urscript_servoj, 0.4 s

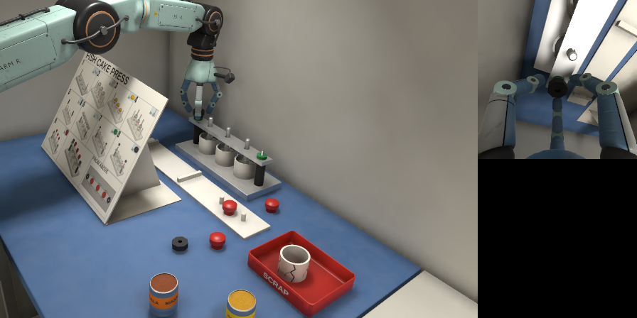R joints -12 62 31 -1 81 -159, 673 140 122, -1 0 -100, -99 15 1, 46, tips 0 -31 147, 27 16 147, -27 15 147. Torso joints 295. Base. Camera -19 -799 595, 60 65 -47, 76 -64 9
servoj([-0.2032, 1.0818, 0.5464, -0.0232, 1.4134, -2.7832])
rq_move(172)
set_thumb([0.000, -0.031, 0.147])
set_index([0.027, 0.016, 0.147])
set_middle([-0.027, 0.015, 0.147])
set_torso([0.295])
set_base([0.000, 0.000, 0.0000])

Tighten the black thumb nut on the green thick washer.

servoj([-0.2031, 1.0823, 0.5470, -0.0230, 1.4124, -2.7738])
rq_move(211)
set_thumb([0.000, -0.019, 0.147])
set_index([0.016, 0.010, 0.147])
set_middle([-0.016, 0.009, 0.147])
set_base([0.000, 0.000, 0.0001])
